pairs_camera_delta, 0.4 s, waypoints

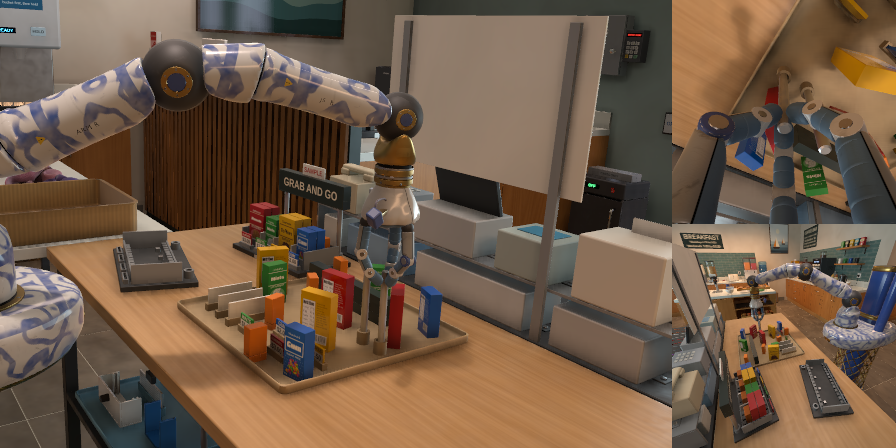R 78 83 1100, -6 97 25, -64 -23 73, 5, tips 0 -10 146, 10 5 146, -9 5 146. Base. Camera 491, 5 -97 -25

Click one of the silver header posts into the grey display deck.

position x=-2 y=-42 z=-10 rotation rx=+0.3 ry=+0.0 rz=+0.1 grip=+19 thumb thumb_x=+0 thumb_y=+24 thumb_z=-16 index index_x=-30 index_y=-18 index_z=-26 middle middle_x=+30 middle_y=-17 middle_z=-25 | base forward=+0 left=+0 turn_left=+0.0
